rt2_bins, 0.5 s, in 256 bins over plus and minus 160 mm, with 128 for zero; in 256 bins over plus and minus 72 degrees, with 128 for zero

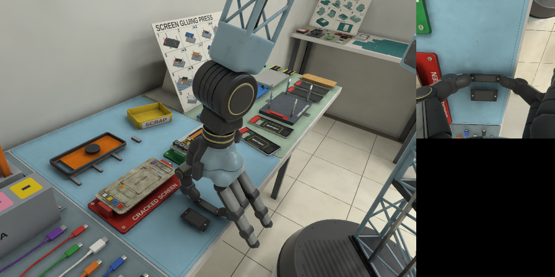R 662 125 816, 0 0 -100, -77 64 0, 52, tips 0 -39 161, 30 125 157, 0 36 163, -30 125 157. Camera 740 554 1285, -12 -82 -56, -99 7 10

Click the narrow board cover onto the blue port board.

0 128 128 128 128 128 128 179 128 130 128 128 124 131 128 125 126 128 127 129
